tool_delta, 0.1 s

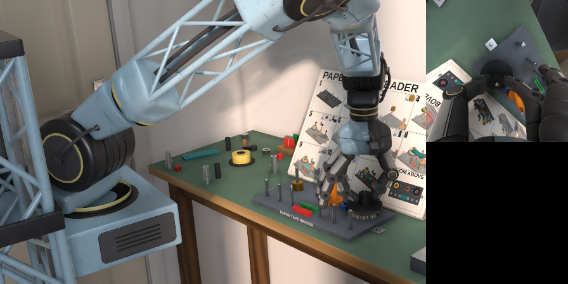R 286 560 1218, -1 100 0, -100 -1 7, 19, tips 0 -23 176, 30 94 176, 0 19 178, -30 94 176. Base. Camera 621, -3 32 95, 100 9 0

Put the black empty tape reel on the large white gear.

R501500500500500500485t500507498i500500500m500489497r500500500 B500500500
